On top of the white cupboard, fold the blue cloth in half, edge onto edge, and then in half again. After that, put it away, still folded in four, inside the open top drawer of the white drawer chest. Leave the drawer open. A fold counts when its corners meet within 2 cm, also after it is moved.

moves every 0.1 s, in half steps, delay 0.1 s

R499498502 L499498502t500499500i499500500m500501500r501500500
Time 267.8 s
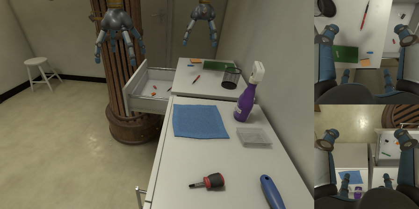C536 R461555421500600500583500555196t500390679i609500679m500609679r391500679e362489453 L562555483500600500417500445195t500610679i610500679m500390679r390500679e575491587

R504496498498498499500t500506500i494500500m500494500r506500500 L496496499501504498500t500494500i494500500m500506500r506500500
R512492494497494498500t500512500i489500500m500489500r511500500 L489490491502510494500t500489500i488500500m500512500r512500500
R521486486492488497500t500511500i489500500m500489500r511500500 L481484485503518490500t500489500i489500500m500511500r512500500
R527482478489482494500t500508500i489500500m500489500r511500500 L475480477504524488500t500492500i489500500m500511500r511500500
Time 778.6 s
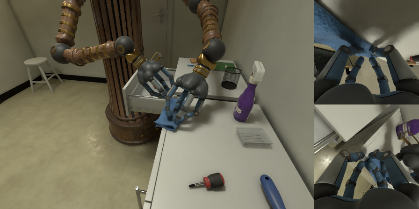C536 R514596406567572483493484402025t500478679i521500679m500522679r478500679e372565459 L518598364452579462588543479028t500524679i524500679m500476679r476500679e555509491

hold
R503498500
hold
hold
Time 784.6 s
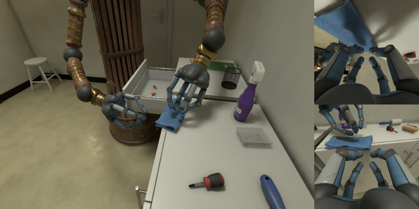C536 R483605371590519462460569440036t500472679i527500679m500528679r472500679e368577488 L521590370456579458590543487029t500524679i524500679m500476679r476500679e569500497

R501500498 L508486557503470500500e543428523
R501498498500502500500 L508492552503472500500e522422507
R501498498 L504498544504474498500
R503500500 L499502537504478498500
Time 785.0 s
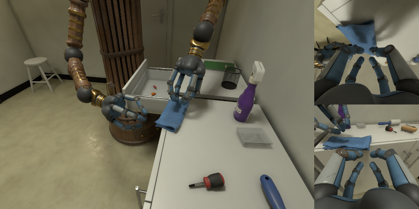C536 R483605370590518461460569440036t500472679i527500679m500528679r472500679e369577488 L524588382468580450590542509029t500524679i524500679m500476679r476500679e580482503

R501500498 L492510529506480499500e487466487
R501498498498500499500 L492514519506482499500e494498495
R502498501 L494508511e497512498
hold
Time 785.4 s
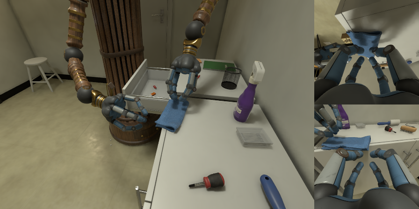C536 R483605369590518461460569440036t500472679i527500679m500528679r472500679e370577487 L523590387476582448588540524029t500524679i524500679m500476679r476500679e578471500

hold
hold
L499498504
hold
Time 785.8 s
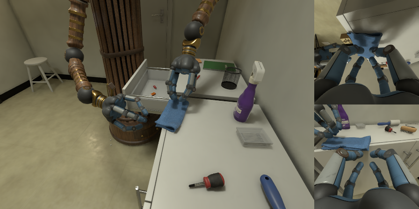C536 R484605369590518461460569440036t500472679i527500679m500528679r472500679e370577487 L523591388477583448588540525029t500524679i524500679m500476679r476500679e578472500

L499500504
hold
hold
L510500503505500507500e513534513
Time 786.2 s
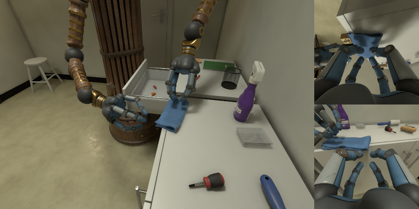C536 R484606369590518460460569440036t500472679i527500679m500528679r472500679e370577487 L523591388477583449588540525029t500524679i524500679m500476679r476500679e578472500

L519500502512500514500e526566528
L527502501512500520500
L524502501511500519500
L518506499508500516500
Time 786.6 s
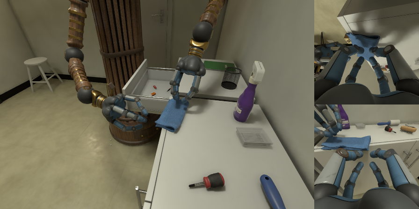C536 R484606369590518460460569440036t500472679i527500679m500528679r472500679e371577487 L527592388468584455583547529029t500524679i524500679m500476679r476500679e582482505

L512514501504500511500
L506518502502500504500
L500514503
L498508503500500500500
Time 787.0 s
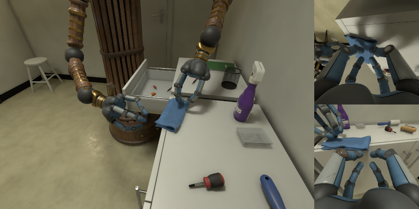C536 R484605369590518460460569440036t500472679i527500679m500528679r472500679e371577487 L529595387463583459580551530029t500524679i524500679m500476679r476500679e583492508

hold
L498498503
L493498505
L492498507
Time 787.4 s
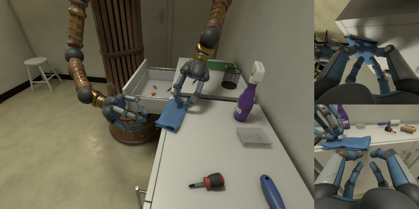C536 R484605369590518460460569440036t500472679i527500679m500528679r472500679e371577487 L528596388463583459580551530029t500524679i524500679m500476679r476500679e583493508

L492496507
L492496507
L492498507e495500493
L493498505e495498493
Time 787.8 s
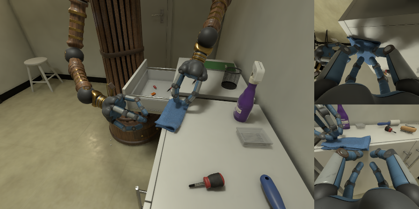C536 R484605369590518460460569440036t500472679i527500679m500528679r472500679e371577488 L526596388463583459580551530029t500524679i524500679m500476679r476500679e583492508

L495498503
hold
hold
hold
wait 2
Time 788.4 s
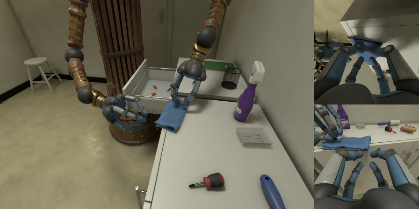C536 R484605369590518460460569440036t500472679i527500679m500528679r472500679e370577487 L526596389463583459580551530029t500524679i524500679m500476679r476500679e583491507

L502496501
hold
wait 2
R501496511496498505500 L500492503
R502494520492496507500 L500486503
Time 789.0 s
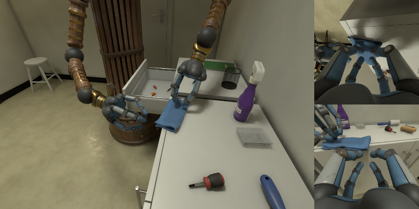C536 R484605369590518460460569440036t500472679i527500679m500528679r472500679e370577487 L526595388463583459580551530029t500524679i524500679m500476679r476500679e583491507

R501492524491494508500 L498476499498502499500
R503492525491492508500 L493470492497504498500
R501492524491492508500e481490492 L489478476494506495500
R504492524491494508500 L481492460491510493500
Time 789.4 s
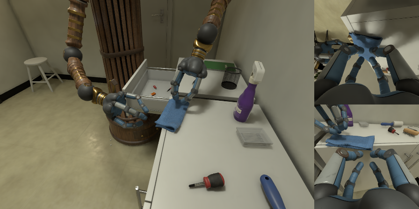C536 R484605373591521463459563434036t500472679i527500679m500528679r472500679e368577489 L525591387463583458581551529029t500524679i524500679m500476679r476500679e583489507

R503492522490494510500 L477500454489514491500e462522467
R501492524490492510500 L477500454487514490500e460520466
R503492525491492508500 L480498454486512492500e460522466
R503492525491492508500 L479500455486512492500
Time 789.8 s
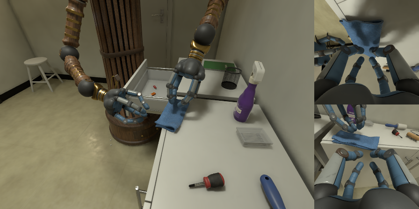C536 R485603378591525466458555428036t500472679i527500679m500528679r472500679e363575488 L521591377464582455586548517029t500524679i524500679m500476679r476500679e576492500

R504490524488492509500e479488488 L482502455486510492500
R504492524488492509500e472482481 L481508457489510494500
R503492522491494508500e470478476 L485520468492508497500
R503492525491494508500e470476476 L490528480
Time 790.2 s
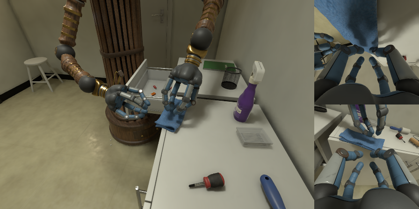C536 R486602383591528469459546421036t500472679i527500679m500528679r472500679e357572487 L516592366464580452590544505029t500524679i524500679m500476679r476500679e567497495

R505492527490492510500e471476472 L496526492497500500500
R504492524490492510500e472476471 L499518502
R505490522490492510500e476474469 L502508504
R507492523490492510500e479474468
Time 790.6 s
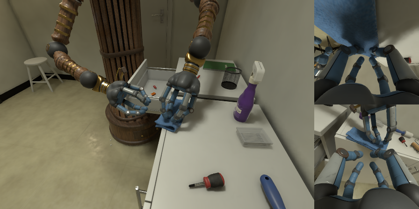C536 R486601388590532471460537416036t500472679i527500679m500528679r472500679e350567482 L515597363463579451590544502028t500524679i524500679m500476679r476500679e562503493

R508492522489492507500e484480475 L499502504500496500500t500501500
R508494522489492507500 L498500503500494500500
R510494520488492509500 L498498503500492500500i501501500
R508492519488492509500 L498498503500492500500
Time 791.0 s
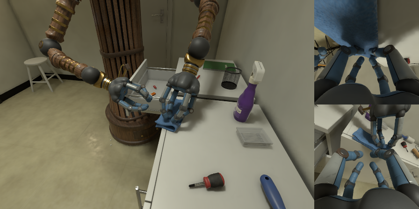C536 R488600392589536474463528411036t500472679i527500679m500528679r472500679e345562478 L515598363464579450590544504027t500523678i523499679m500476679r476500679e562502493

R508492519490492510500 L499498504500492500500
R509494517490492510500 L499498504500492500500t500502501i502501501
R511494519489492507500 L499500504500492500500
R511494519489492507500 L498498503499492502500i502501501
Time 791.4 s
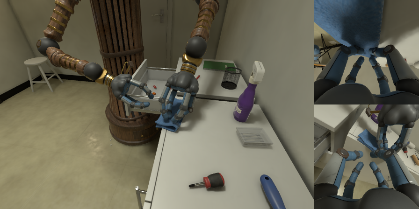C536 R490599396588540476466517407036t500472679i527500679m500528679r472500679e344561475 L515598363467579448589544510027t500523678i523500678m500476679r476500679e563500493

R511494519490492510500 L498498503500492500500t500503501
R512492517490492510500 L498500503500492500500i502501501
R512494517489492507500 L498500503500492500500
R512494517489494507500 L498498503500492500500
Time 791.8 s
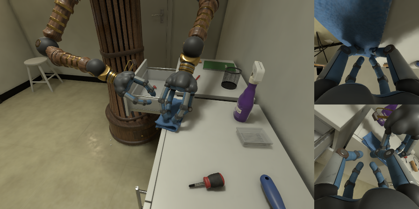C536 R492599399587544478471508404036t500472679i527500679m500528679r472500679e345560474 L514598363470579446589544515028t500524678i523500678m500476679r476500679e563497492

R509494515492494507500 L498498503500492500500
R507496513493494505500 L498500503500494500500i502500501
R504496508 L498500503500496500500
R502498504499500502500 Lt500502502
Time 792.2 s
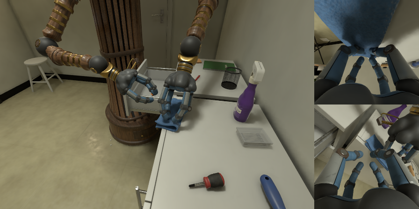C536 R494598402586547479476500403036t500472679i527500679m500528679r472500679e345559472 L514598363473579444588544520028t500524678i524501679m500476679r476500679e562494491

R500498503
Li503499502
R499498502
R498498496507504498500 L498500503500506500500
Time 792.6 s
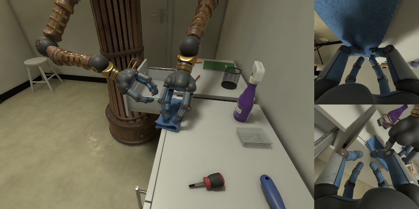C536 R494598403585547479476500403036t500472679i527500679m500528679r472500679e345560473 L514598363474579444588544521028t500523679i524500679m500476679r476500679e562493490

R496500489512508494500 L496500505499510502500t500503501i502500501
R497500488515510494500 L498500506499512502500
R497498488515512494500 L498500506500514500500
R496500486515512494500 L498500506500514500500i502500500
